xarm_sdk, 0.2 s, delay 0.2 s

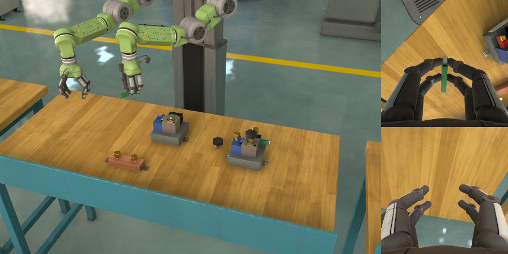R 553 -209 91, 0 0 -100, 48 -88 0, 58, tips 18 -37 147, 18 37 147, -18 37 147, -18 -37 147. L 452 35 130, 0 -1 -100, 41 91 -1, 6, tips 19 11 146, 18 -10 146, -18 -11 146, -18 11 146. Base. Camera 1565 1082 991, -68 -46 -57, -55 83 -2
right.set_servo_cartesian([553.4, -208.8, 91.2, -180.0, 0.3, 28.6])
right.set_gripper_position(391)
right.move_thumb(17.9, -37.2, 146.9)
right.move_index(18.4, 36.8, 146.9)
right.move_middle(-18.4, 37.2, 146.7)
right.move_ring(-18.4, -37.0, 146.8)
left.set_servo_cartesian([452.0, 35.4, 130.0, -179.5, 0.4, 155.8])
left.set_gripper_position(37)
left.move_thumb(18.6, 11.0, 145.5)
left.move_index(18.4, -10.5, 146.0)
left.move_middle(-18.4, -10.9, 146.0)
left.move_ring(-18.4, 10.6, 145.8)
base.move(0.0, 0.0, 0.0)

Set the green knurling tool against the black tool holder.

right.set_servo_cartesian([554.4, -204.0, 89.1, -180.0, -0.1, 28.9])
right.set_gripper_position(393)
right.move_thumb(18.0, -37.4, 147.0)
right.move_index(18.4, 37.2, 146.9)
right.move_middle(-18.4, 37.2, 146.8)
right.move_ring(-18.4, -37.1, 146.8)
left.set_servo_cartesian([438.8, 136.2, 138.9, -179.9, 0.2, 140.6])
left.set_gripper_position(0)
left.move_thumb(18.6, -10.5, 133.8)
left.move_index(18.4, 22.3, 125.3)
left.move_middle(-18.4, 22.7, 125.2)
left.move_ring(-18.4, -22.3, 124.9)
base.move(-0.2, -0.1, 0.0)
